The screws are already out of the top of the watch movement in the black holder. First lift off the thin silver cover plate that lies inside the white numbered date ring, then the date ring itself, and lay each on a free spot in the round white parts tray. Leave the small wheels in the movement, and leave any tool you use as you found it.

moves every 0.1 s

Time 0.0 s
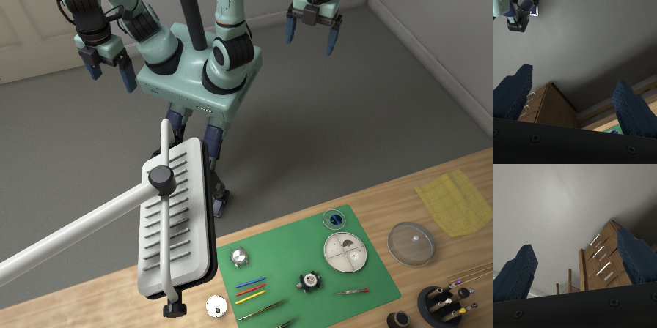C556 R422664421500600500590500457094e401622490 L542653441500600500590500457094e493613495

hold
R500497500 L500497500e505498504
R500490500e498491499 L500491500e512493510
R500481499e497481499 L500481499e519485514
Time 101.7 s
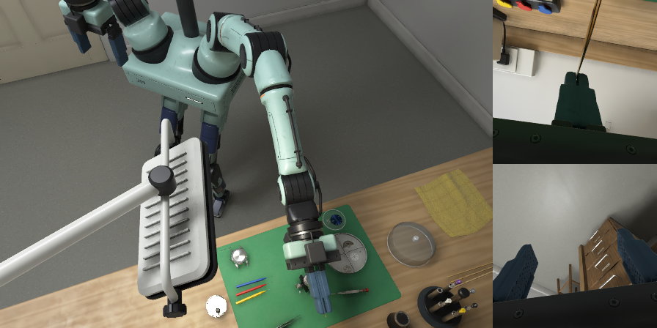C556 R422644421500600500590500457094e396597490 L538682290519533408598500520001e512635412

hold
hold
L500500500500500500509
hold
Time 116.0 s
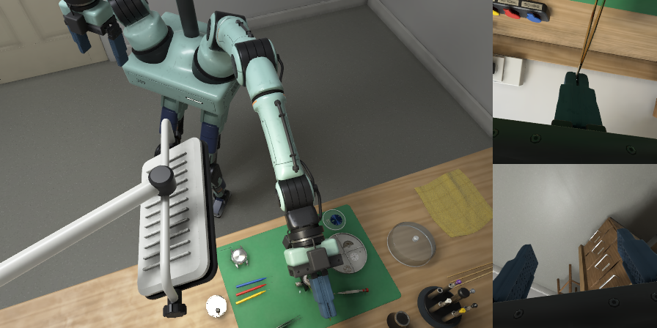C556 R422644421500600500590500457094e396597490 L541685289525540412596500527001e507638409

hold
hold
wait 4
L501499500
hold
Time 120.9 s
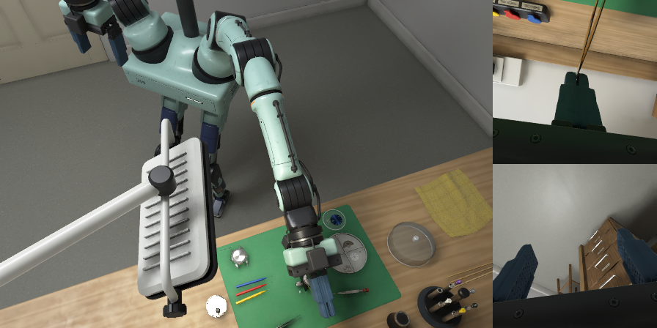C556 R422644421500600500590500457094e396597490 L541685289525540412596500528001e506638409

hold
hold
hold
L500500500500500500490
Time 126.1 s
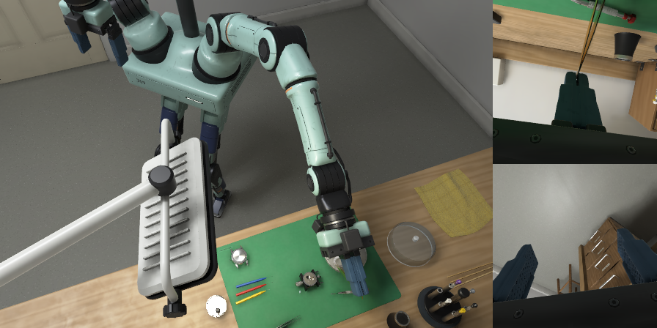C556 R422644421500600500590500457094e396597490 L558688299525540412596500528001e522635417

L500504500
hold
L500502500
L500502500
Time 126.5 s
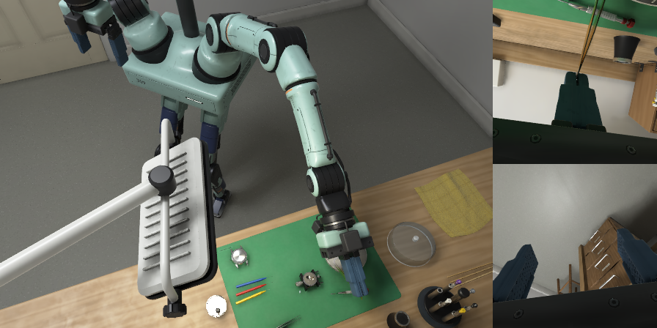C556 R422644421500600500590500457094e396597490 L558689299525540412596500528001e522636416

hold
hold
hold
L500500500500500500509
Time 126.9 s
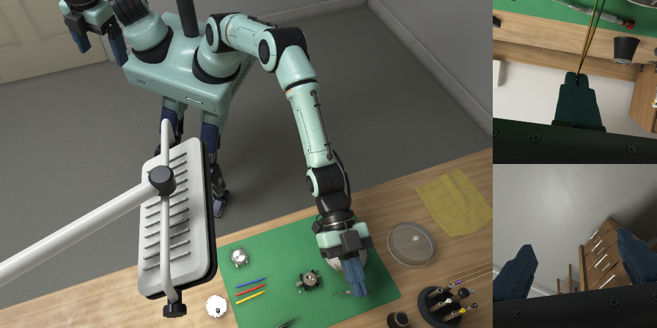C556 R422644421500600500590500457094e396597490 L558689299525540412596500528001e522636416

hold
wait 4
L500499500
L500497500
L500496500
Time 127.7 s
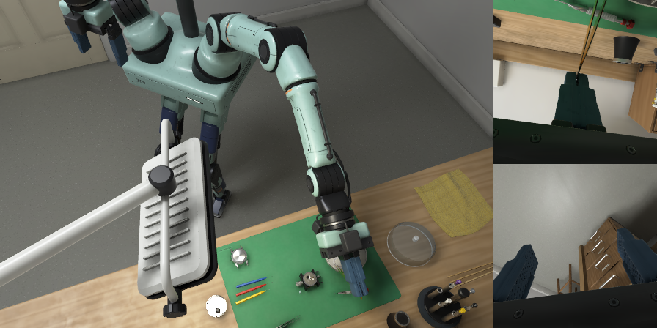C556 R422644421500600500590500457094e396597490 L558689299525540412596500528001e522636416

L500495500
L500494500
hold
hold
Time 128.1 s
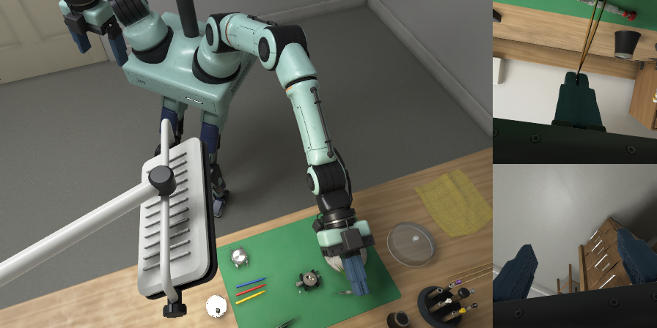C556 R422644421500600500590500457094e396597490 L558687299525540412596500528001e522635417

hold
hold
L500500500500500500490
hold
L500497500
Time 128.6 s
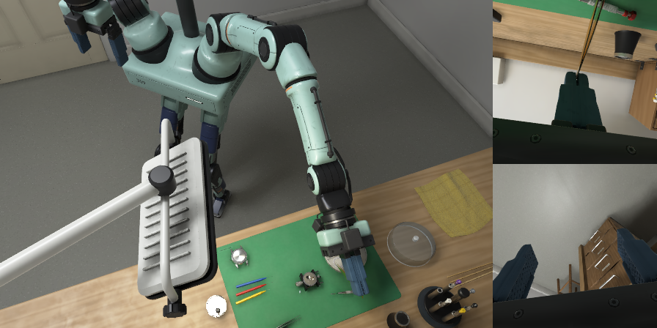C556 R422644421500600500590500457094e396597490 L558687299525540412596500528001e522635417

L500494500500501500500
L497491501502503500500
L493492503504505500500
L487496505507510499500
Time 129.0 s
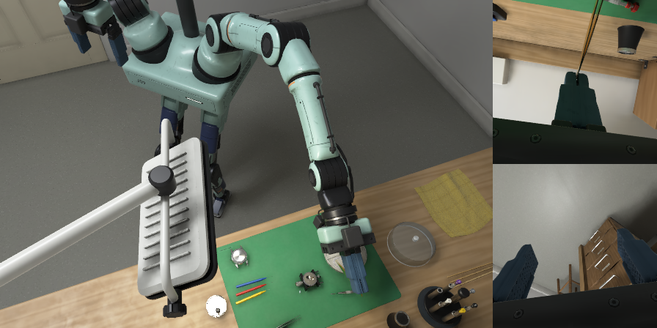C556 R422644421500600500590500457094e396597490 L557684300522543412597499524001e524634418

L482501507510514499500
L479505509512517498500
L478506510513517498500
L477507510513518498500
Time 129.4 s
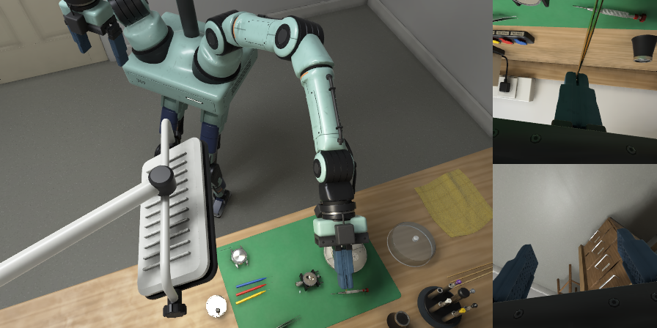C556 R422644421500600500590500457094e396597490 L550686303507554416600495505001e531635423

L476507510513518498500
L477507511513518498500
L477507511512518498500
L477507512512518499500
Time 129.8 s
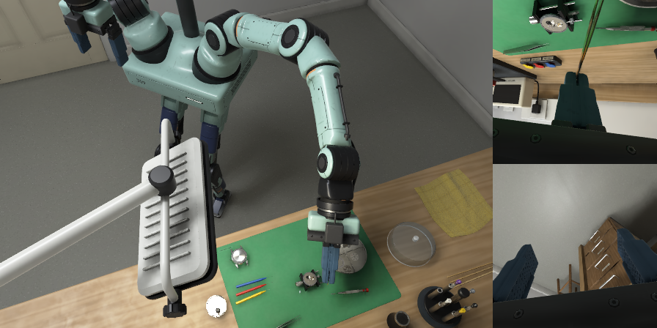C556 R422643421500600500590500457094e396597490 L542688306492566426598493483001e535637423

L477508512513518499500
L478507512513518499500
L477508511513518498500
L477507511513517498500
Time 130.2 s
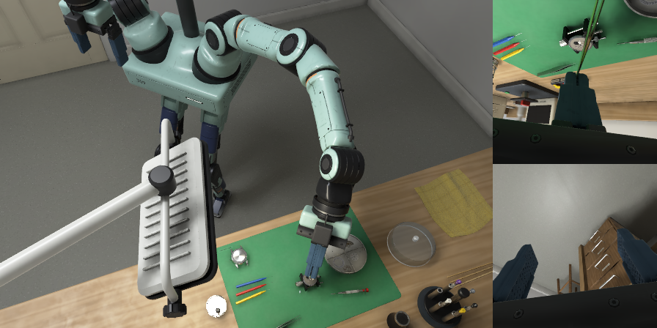C556 R422644421500600500590500457094e396597490 L534691310479577440592495462001e534642420

L478508512513517498500
L481509511511514498500
L484512510508512499500
L488516507505507499500
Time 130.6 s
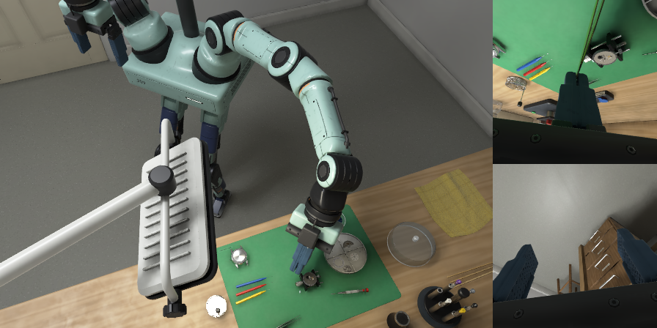C556 R422644421500600500590500457094e396597490 L528694314472584454585499447001e529647415

L490519505
L492521504
L493521504
L494517503
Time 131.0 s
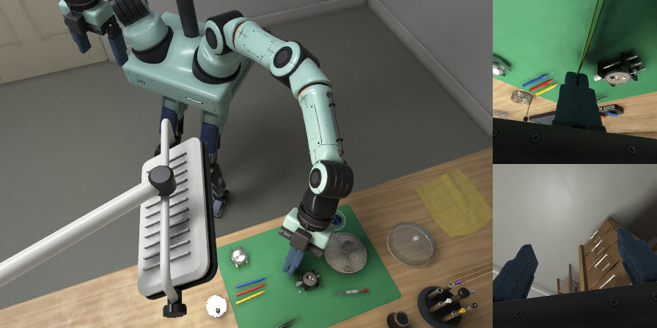C556 R422644421500600500590500457094e396597490 L525701316471585455584500445001e530647416

L496513502
hold
L499503501
hold
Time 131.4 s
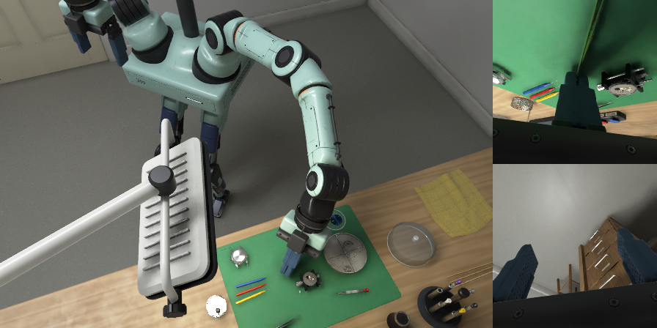C556 R422644421500600500590500457094e396597490 L524704316471585455584500445001e531647416

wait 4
L500501500
hold
L500502500
L500502500
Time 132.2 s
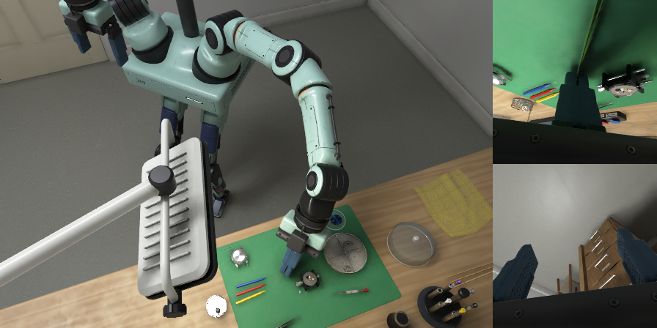C556 R422644421500600500590500457094e396597490 L524704316471585455584500445001e531647416

L500503500
hold
L500502500
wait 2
L500501500500500500509
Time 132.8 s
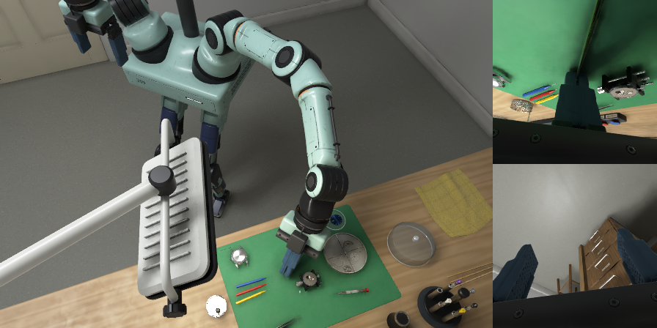C556 R422644421500600500590500457094e396597490 L524705316471585455584499445001e531647416

hold
hold
hold
hold
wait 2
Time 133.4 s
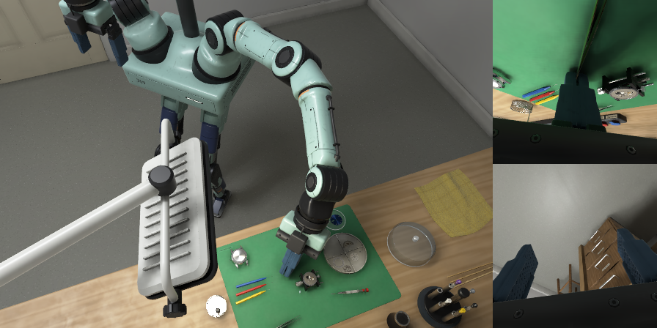C556 R422644421500600500590500457094e396597490 L524705316471585455584500445001e531647416

hold
L500500500500500500510
L500500500500500500509
hold
hold
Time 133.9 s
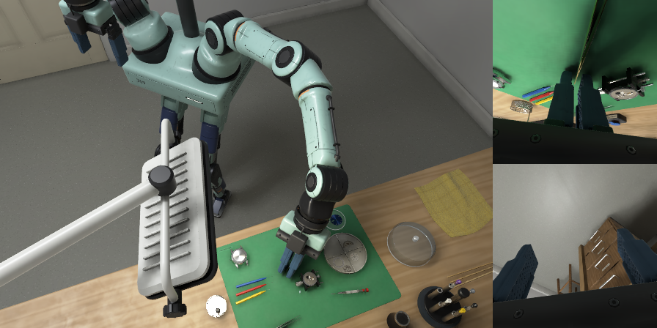C556 R422644421500600500590500457094e396597490 L524705316471585455584500445010e531647416

L500500499500500500506
hold
hold
hold
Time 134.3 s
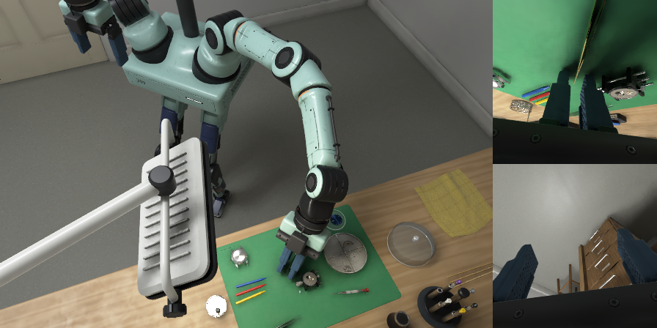C556 R422644421500600500590500457094e396597490 L524705316471585455584500445016e531647416

L500500500500500500504
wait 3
L501499501
L502498503499500501500
L505496507496500503500
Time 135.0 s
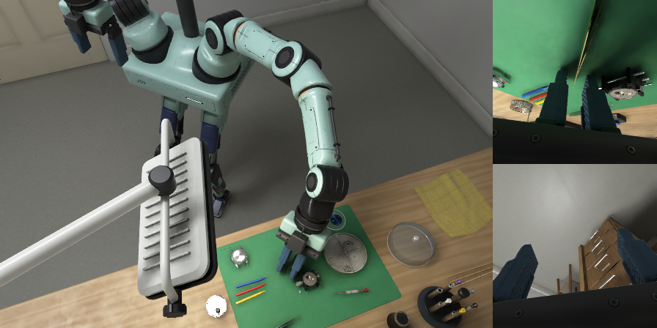C556 R422644421500600500590500457094e396597490 L525705316471585455584500445020e532647416

L508495512493500505500
L512496519490500507500
L515497523488500508500
L516498525487500509500
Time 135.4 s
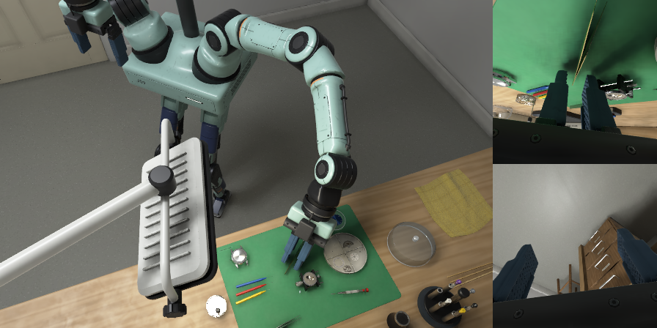C556 R422644421500600500590500457094e396597490 L528703321465577447584500445020e541643425

L516498524487501508500
L512500520489501507500
L509501514492500505500
L505503509496500504500
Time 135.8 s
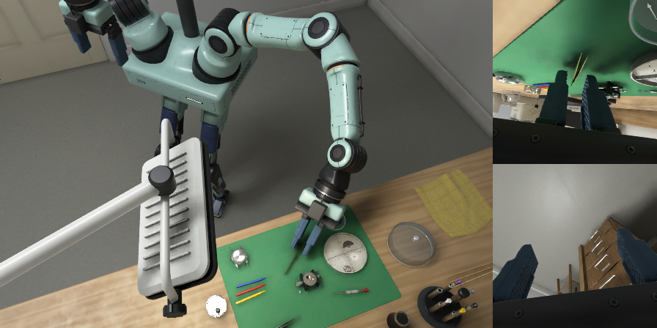C556 R422643421500600500590500457094e396597490 L533703329459566437584499445020e551643437

L503502505498500502500
hold
hold
L500501500
hold
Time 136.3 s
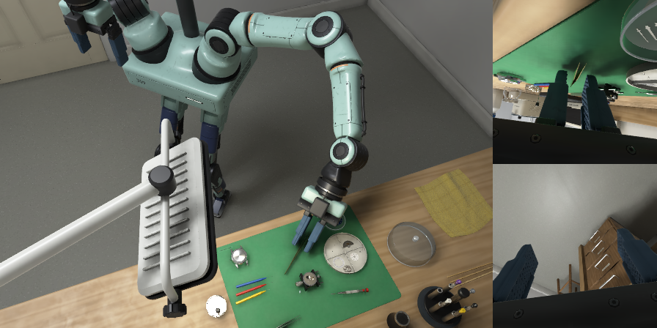C556 R422644421500600500590500457094e396597490 L533704330458565436584500445020e552644439

hold
hold
L500500500500500500491
hold
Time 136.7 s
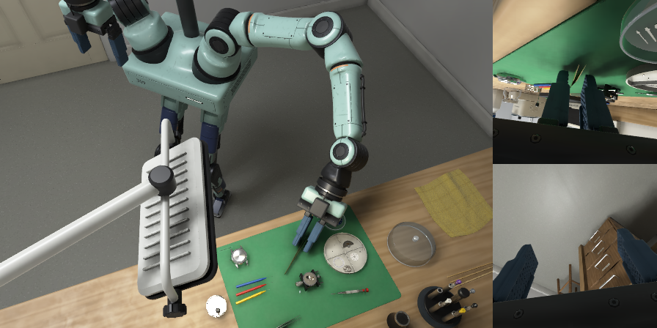C556 R422644421500600500590500457094e396597490 L533704330458565436584500445011e553644439

L500500500500500500489
hold
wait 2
L500499500
L500497499
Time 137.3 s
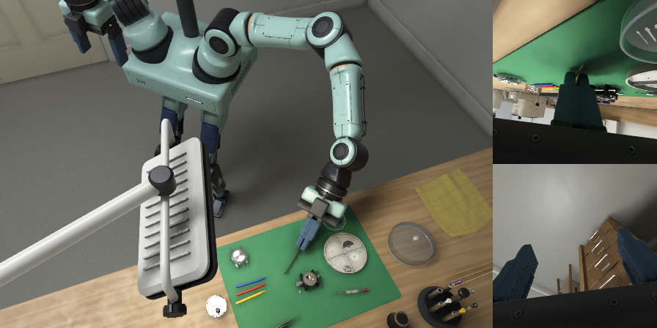C556 R422644421500600500590500457094e396597490 L533704330458565436584500445002e553644439

L499493498
L497489495499501499500
L493485490498503499500
L487486480497505497500
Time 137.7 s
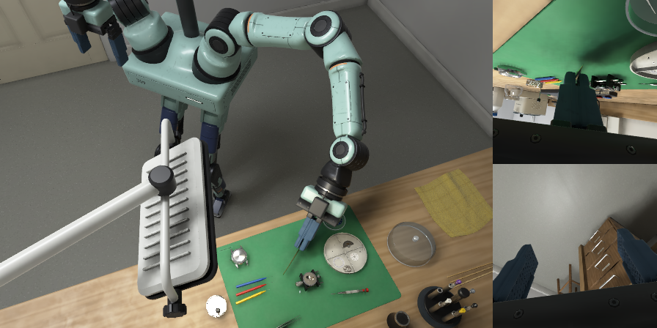C556 R422643421500600500590500457094e396597490 L532700328457564436582499443002e551643438

L481488470497507496500
L475493462496508495500
L473496458496509495500
L472499456495509494500
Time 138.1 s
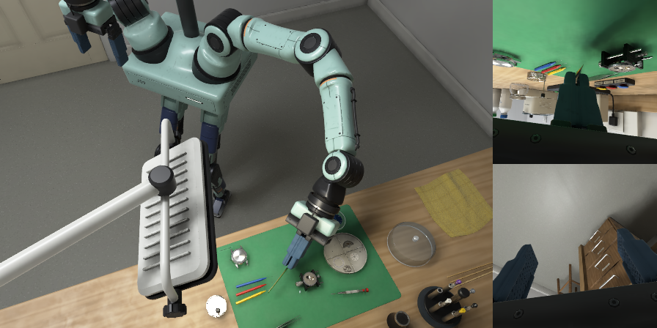C556 R422643421500600500590500457094e396597490 L524698315455564438576492436002e545648427

L473502457495509494500
L476505462495508495500
L481508469496507496500
L487511480
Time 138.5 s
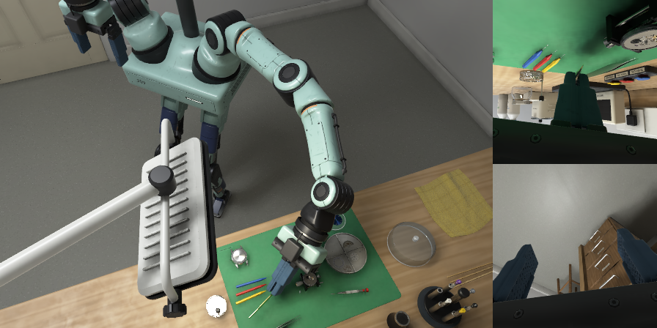C556 R422644421500600500590500457094e396597490 L516699303452563439569484429002e532658413

L492512488499502498500
L496511494499501499500
L498508497
hold
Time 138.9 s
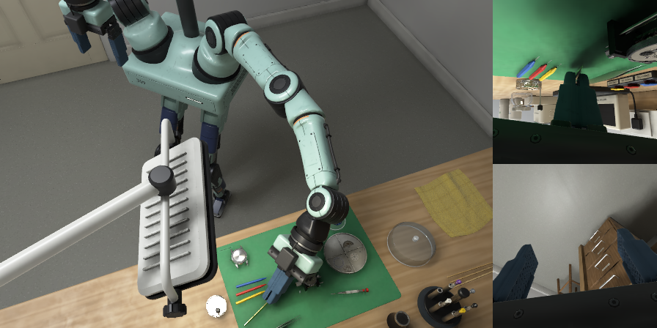C556 R422644421500600500590500457094e396597490 L514703300452563439567482428002e527663409

hold
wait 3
L500501500
hold
L500502500
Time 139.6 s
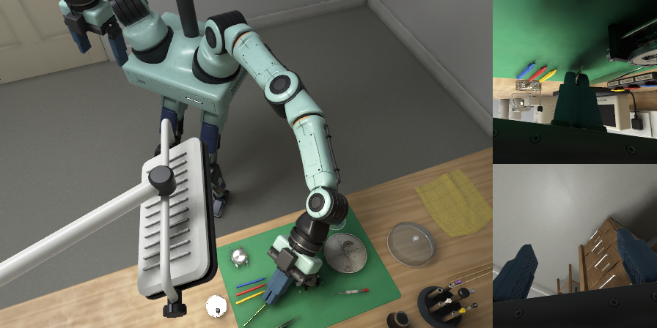C556 R422644421500600500590500457094e396597490 L514703300452563439568482428002e527664409

L500502500
L500502500
L500502499
hold
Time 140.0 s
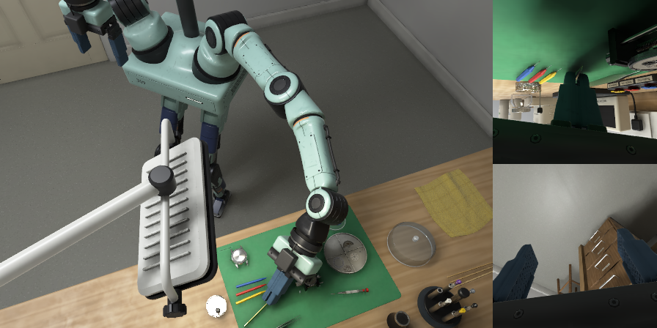C556 R422644421500600500590500457094e396597490 L514704300452563439568482428002e527664409

hold
hold
L501500500
L501500500500500500509
